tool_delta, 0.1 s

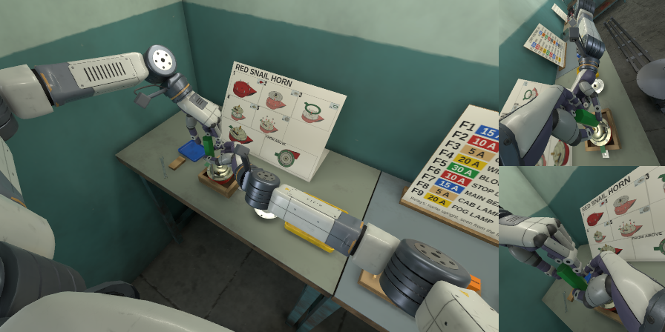R -112 481 483, -89 31 33, 35 0 94, 11, tips 15 28 124, 15 64 125, 6 45 63, -10 42 56, -22 42 51. L -115 439 483, 0 100 1, -95 0 30, 25, tips 16 -19 124, 15 -74 126, 6 -43 74, -10 -40 66, -21 -39 59. Base. Head 24 48. Camera 646, 0 74 67, 100 0 0

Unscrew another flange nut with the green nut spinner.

R500500500500500500489t501513497i502487496m500499501r500499501l500500500 L500499500501501557501t500501500i500500500m500500500r500500500l499500500 B500500500 E499500
